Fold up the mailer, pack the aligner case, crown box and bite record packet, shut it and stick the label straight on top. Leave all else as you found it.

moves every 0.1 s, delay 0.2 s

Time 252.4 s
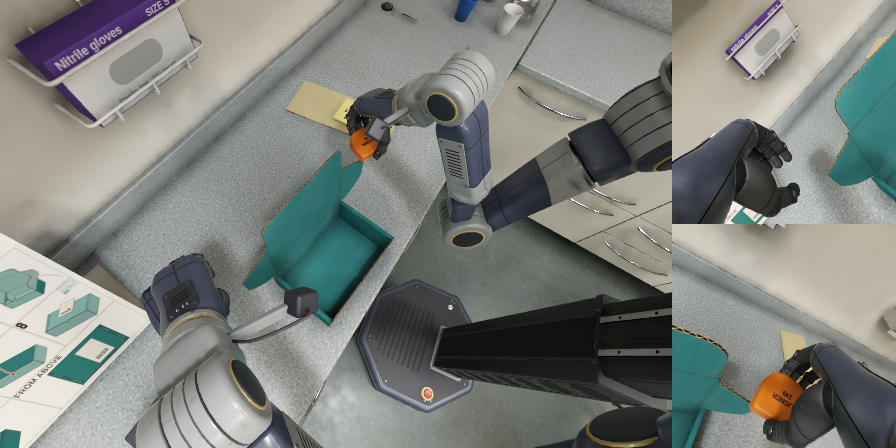C566 R524617343499600500442499581055t515512624i521581625m504582625r487578621l473578609e573632306 L462610272490598514558517420027t515474624i521432625m504432625r487431622l473429609e517616198

R492512456500494499500e523497457
R484524458500493500500e529502466
R482527460500493500500e529503474
R481528460500493500500e524505487
R481528459500493500500e519507496
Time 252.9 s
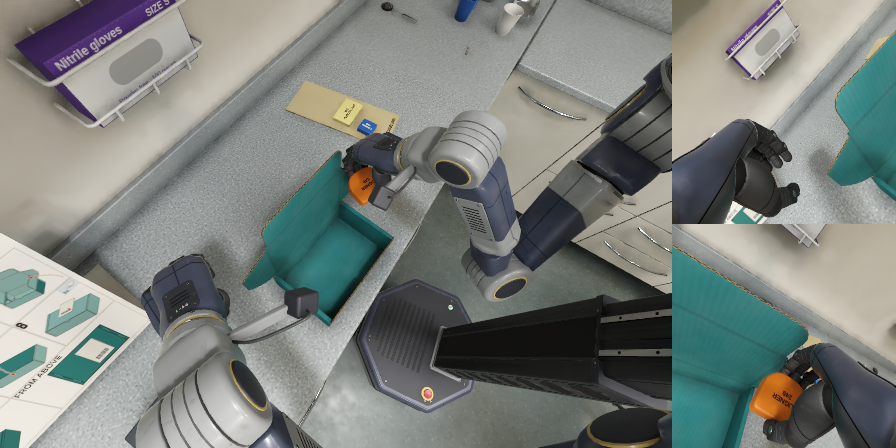C566 R520623319500600500434500575055t515512624i521581625m504582625r487578621l473578609e585630284 L462610272490598514558517420027t515474624i521432625m504432625r487431622l473429609e517616198

R482529460500493500500e515507500
R482528460499492501500e512505500
R482528460499493501500
R482528460499493500500
R485522467500494500500
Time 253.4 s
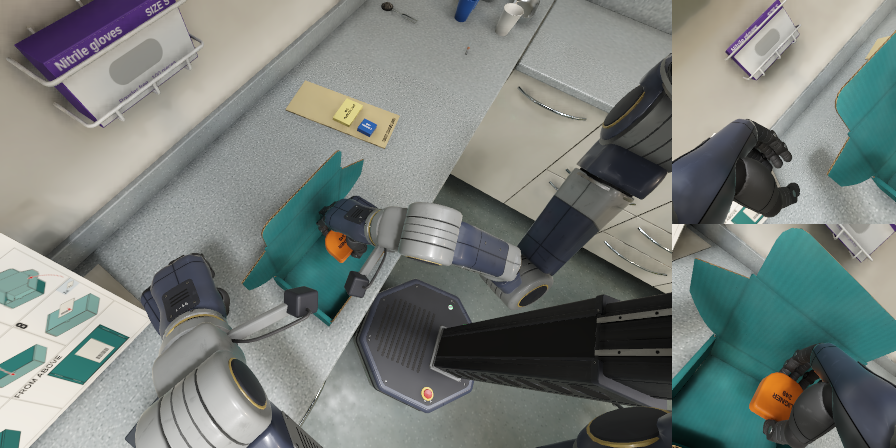C566 R509639296500600500425500566055t515512624i521581625m504582625r487578621l473578609e593633283 L462610272490598514558517420027t515474624i521432625m504432625r487431622l473429609e517616198

R490515478500496501500
R494523490
R496538500
R498544504
R500541503
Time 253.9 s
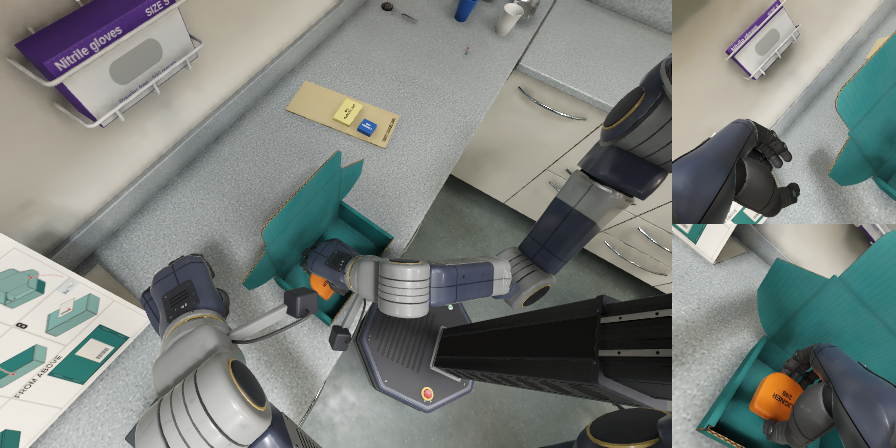C566 R503654286500600501421500561055t515512624i521581625m504582625r487578621l473578609e595635285 L462610272490598514558517420027t515474624i521432625m504432625r487431622l473429609e517616198

R502530501t501519497r500498500
R502519501t501517498i500491499m500495499
R501509500t500508500i500496500m500498500r500499500
Rt500499500i500501500m500501500r500500499
Rt500498500i500502500m500502500r500502500l500502500
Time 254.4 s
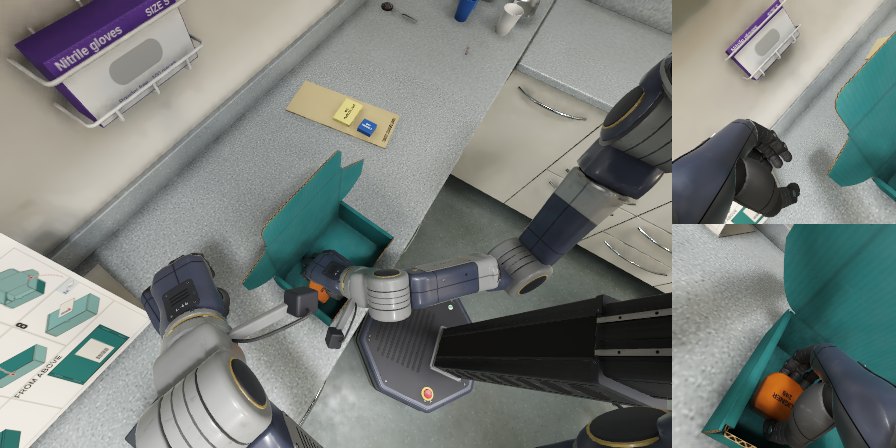C566 R503669286500600500421500561055t515511624i521581625m504582625r487578621l473578609e598638290 L462610272490598514558517420027t515474624i521432625m504432625r487431622l473429609e517616198

Rt500498500i500503500m500503500r500503500l500504500
Rt500497500i500504500m500504500r500504500l500505500
Rt500492500i500508500m500508500r500511500l500510500
Rt500493500i500506500
Rt500496500r500508500
Rm500501500l500504499
